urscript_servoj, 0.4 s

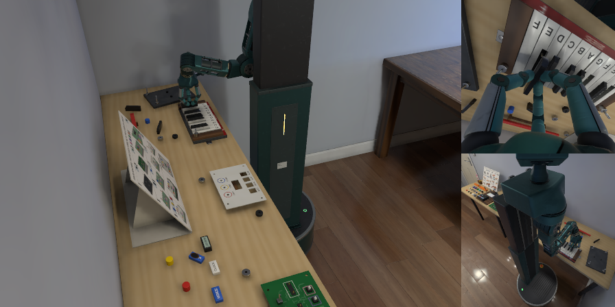R joints -87 6 102 -44 -104 -102, 174 326 76, 3 0 -100, -100 6 -3, 11, tips 0 -16 152, 11 6 151, -11 6 151. Torso joints 756. Base. Camera -1487 610 954, 79 -22 -58, -30 -95 -3
servoj([-1.5250, 0.1086, 1.7847, -0.7610, -1.8166, -1.7851])
rq_move(236)
set_thumb([0.000, -0.016, 0.152])
set_index([0.011, 0.006, 0.151])
set_middle([-0.011, 0.006, 0.151])
set_torso([0.756])
set_base([0.000, 0.000, 0.0000])

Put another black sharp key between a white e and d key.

servoj([-1.5237, 0.0827, 1.7795, -0.7470, -1.7548, -1.8039])
rq_move(255)
set_thumb([0.000, -0.007, 0.148])
set_index([0.005, 0.001, 0.148])
set_middle([-0.006, 0.001, 0.148])
